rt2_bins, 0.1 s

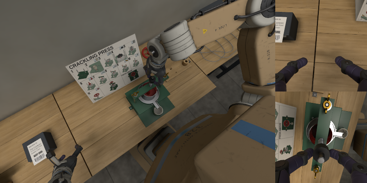R 368 -125 302, 0 0 -100, -100 6 0, 26, tips 0 -21 146, 0 21 146. L 394 370 200, 50 -4 -87, -7 -100 0, 52, tips 0 35 146, 0 -34 147. Base. Camera 232 109 855, 24 -24 -94, -69 -73 1

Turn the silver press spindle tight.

0 128 128 128 128 128 84 232 128 128 128 128 128 128 128 128 128 128 128 128 148 128 128 128 128 128 128 128 128 128
